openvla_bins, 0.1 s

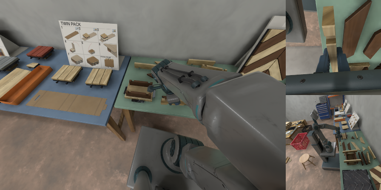R 176 33 496, 46 51 73, 4 -83 55, 14. Base. Camera 1320, 0 -56 -83

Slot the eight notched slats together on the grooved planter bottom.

123 122 126 128 120 117 1 128 128 128
